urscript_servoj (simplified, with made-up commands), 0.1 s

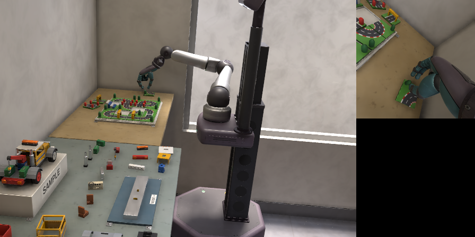R joints 98 76 104 96 -75 65 2, 471 -311 55, 0 0 -100, 100 0 0, 19, tips 15 30 124, 24 64 125, 7 64 125, -10 40 66, -21 39 60. Torso joints 492. Base. Camera 197 1762 623, 3 -94 -34, -100 -6 6
servoj([1.7067, 1.3257, 1.8080, 1.6814, -1.3163, 1.1262, 0.0303])
rq_move(204)
set_thumb([0.015, 0.030, 0.124])
set_index([0.024, 0.064, 0.125])
set_middle([0.007, 0.064, 0.125])
set_ring([-0.010, 0.040, 0.066])
set_little([-0.021, 0.039, 0.060])
set_torso([0.492])
set_base([0.000, 0.000, 0.0000])

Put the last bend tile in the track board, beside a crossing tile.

servoj([1.7072, 1.3354, 1.7987, 1.6906, -1.3218, 1.1170, 0.0258])
rq_move(203)
set_little([-0.022, 0.039, 0.059])
